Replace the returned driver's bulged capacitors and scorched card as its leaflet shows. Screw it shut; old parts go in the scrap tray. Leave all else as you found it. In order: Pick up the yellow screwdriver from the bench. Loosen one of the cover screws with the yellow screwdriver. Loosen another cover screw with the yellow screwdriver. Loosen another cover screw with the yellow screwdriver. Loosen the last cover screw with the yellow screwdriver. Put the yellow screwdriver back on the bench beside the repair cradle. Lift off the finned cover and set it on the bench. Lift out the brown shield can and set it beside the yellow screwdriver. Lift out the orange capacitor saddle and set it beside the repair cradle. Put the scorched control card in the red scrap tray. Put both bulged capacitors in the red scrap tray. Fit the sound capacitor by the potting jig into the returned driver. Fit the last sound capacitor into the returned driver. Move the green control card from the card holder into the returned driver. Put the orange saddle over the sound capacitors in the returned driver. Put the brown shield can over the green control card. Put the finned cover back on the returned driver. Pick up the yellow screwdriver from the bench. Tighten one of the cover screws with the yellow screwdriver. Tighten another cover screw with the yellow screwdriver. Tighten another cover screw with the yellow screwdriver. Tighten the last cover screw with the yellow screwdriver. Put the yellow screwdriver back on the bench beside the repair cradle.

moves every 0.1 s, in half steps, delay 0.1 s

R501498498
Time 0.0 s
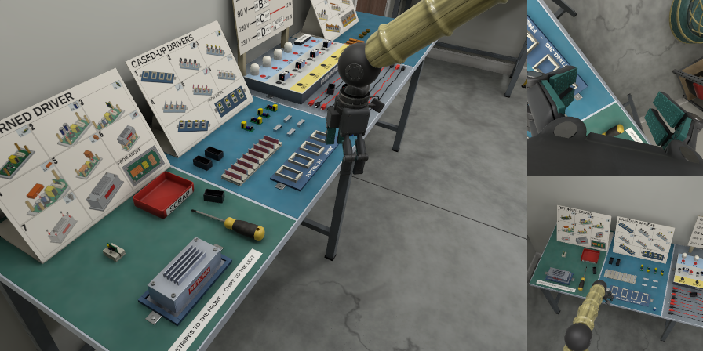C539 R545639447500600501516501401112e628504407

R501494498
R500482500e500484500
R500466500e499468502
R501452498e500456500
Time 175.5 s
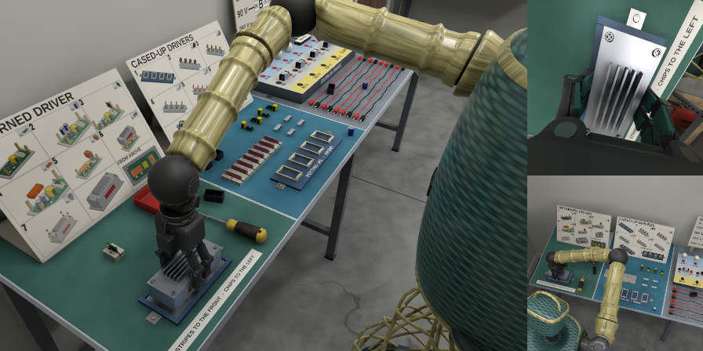C539 R459668385500600500586500449068e514566484

R500458500e506482506
R495426504e511466509
R468430525e511472512
R434458549e509490512
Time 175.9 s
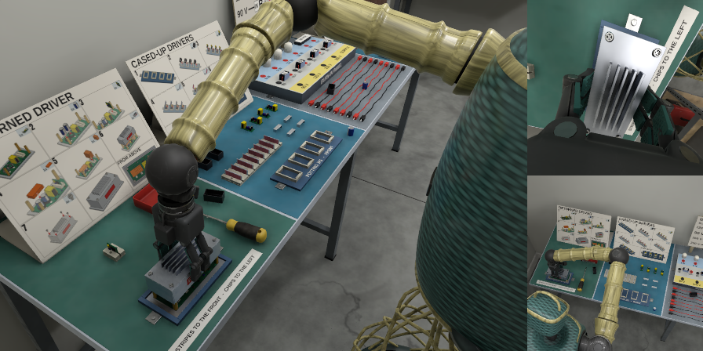C539 R458660385499600500586501449068e515562485

R412490563e502512508
R408514565e496526502
R432544549e492538497
R458566530e490546494
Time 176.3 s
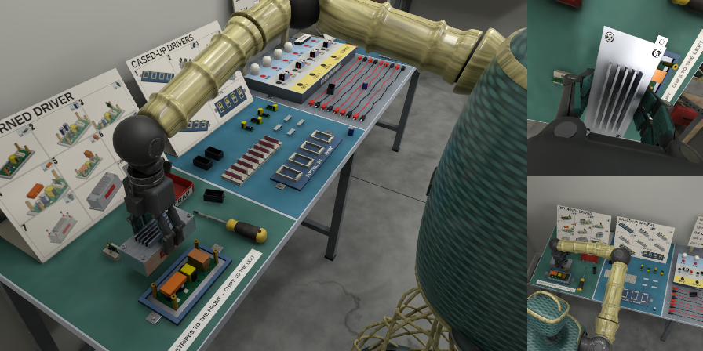C539 R442656397501600500586499449068e516564487

R484570511
R495556504
R501530498
hold
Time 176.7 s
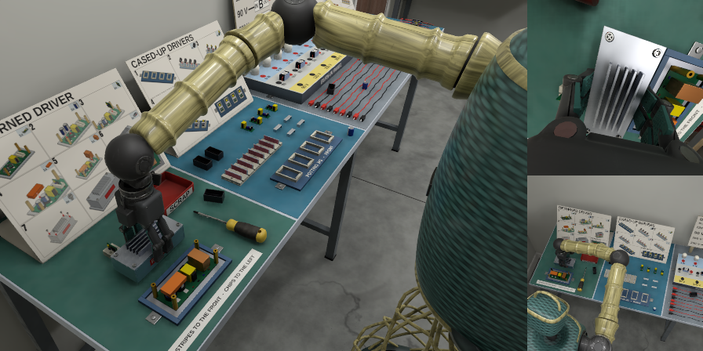C539 R436669401500600500586500449068e514572485

hold
hold
R502500501500500500514
hold
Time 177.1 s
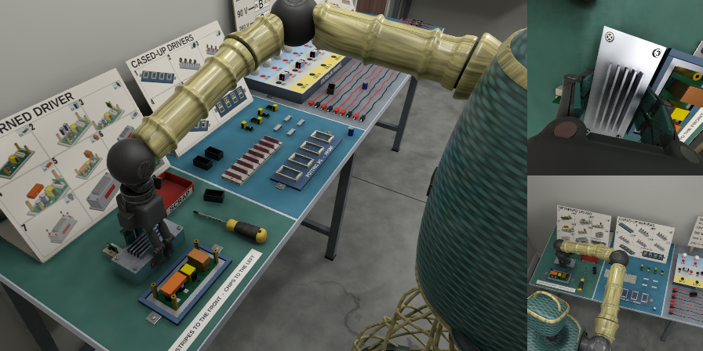C539 R436671401500600500586500449068e514573485

hold
hold
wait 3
R500468500500500500494e504486505
R504436498e507466507
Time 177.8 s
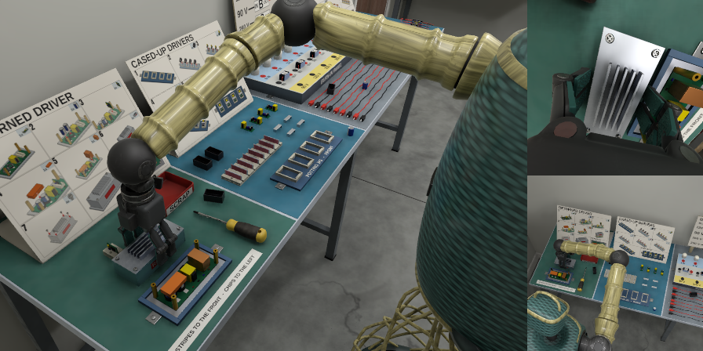C539 R436671401500600500586500449082e514573485

R526430488e511460512
R557452477
R577474468
R585492466e512478515
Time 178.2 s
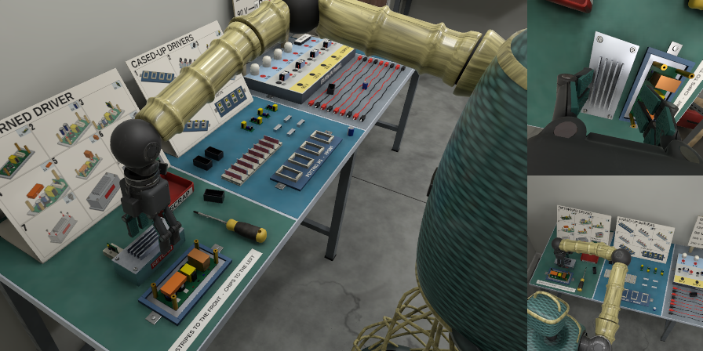C539 R442658399499600500586501449076e516565488

R581500468e509492512
R569506472e506494509
R548518480
R526528488
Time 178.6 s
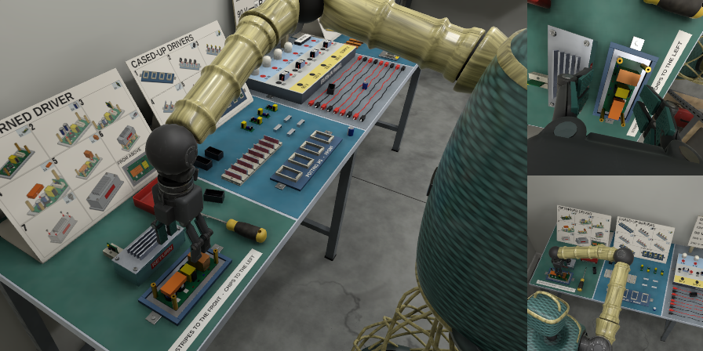C539 R459658392499600500586501449076e518561490

R509520496
R503508499
hold
hold
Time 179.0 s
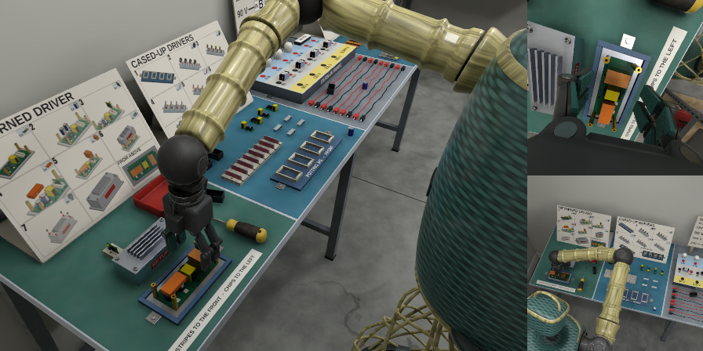C539 R462661391499600500586501449076e518562490

hold
hold
R500502500
hold
hold
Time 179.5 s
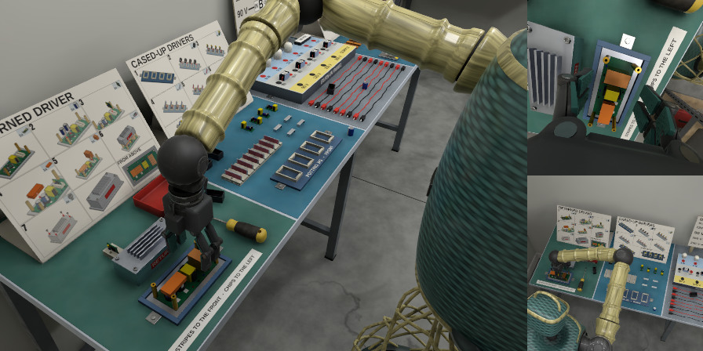C539 R462662391500600500586500449076e518562490

hold
R501516498500500500478
R499532497e493524496
R498536499
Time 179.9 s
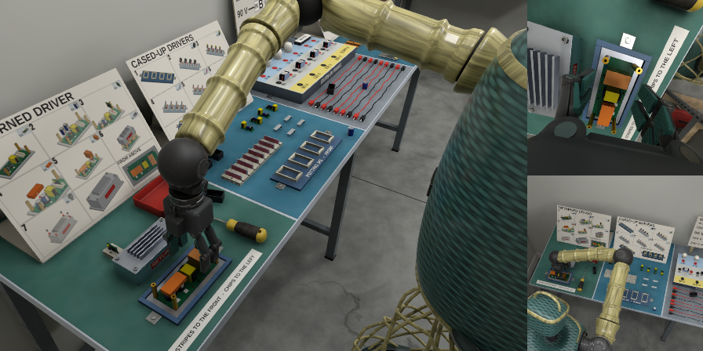C539 R462664391500600500586500449061e518562490

R499528502
R502514501
hold
hold
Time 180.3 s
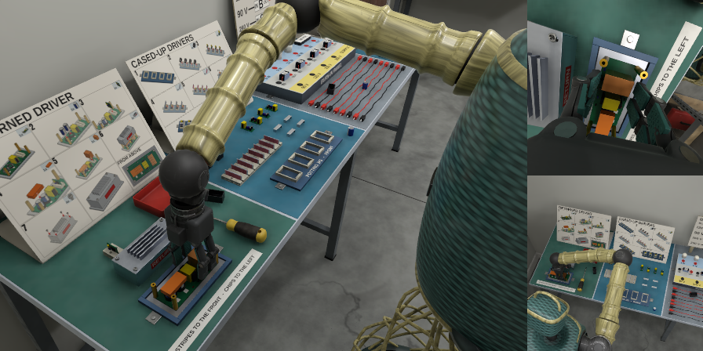C539 R462669391500600500586500449054e517566489

R500500500
R500500500500500500480
hold
hold
hold
